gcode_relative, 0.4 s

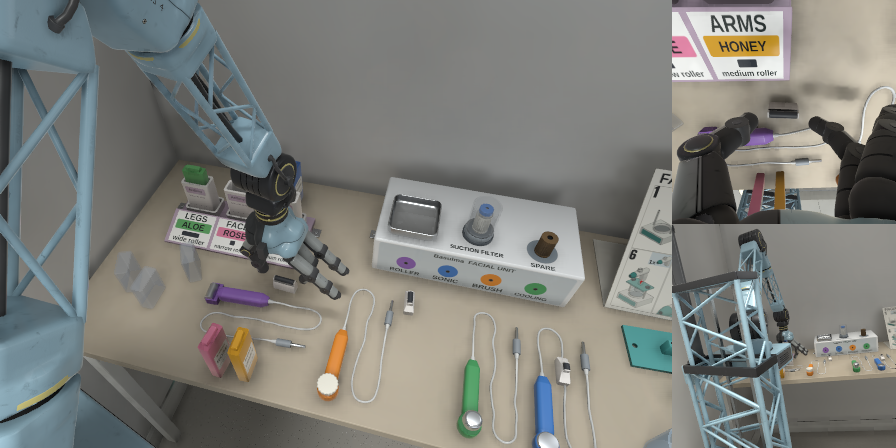R 564 112 64, 0 -2 -100, 23 -97 2, 70, tips 0 -48 176, 30 123 159, 0 45 178, -30 125 157. Camera 163 -264 831, 56 34 -75, 52 -86 -1

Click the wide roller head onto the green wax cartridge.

G91 G1 X0.6 Y-0.1 Z-29.8 A0.0 B0.0 C0.3 S61.0
M100 (thumb) 0.0 3.5 0.0
M100 (index) 0.0 -0.3 0.2
M100 (middle) 0.0 -4.7 -0.5
M100 (ring) 0.0 0.2 -0.7
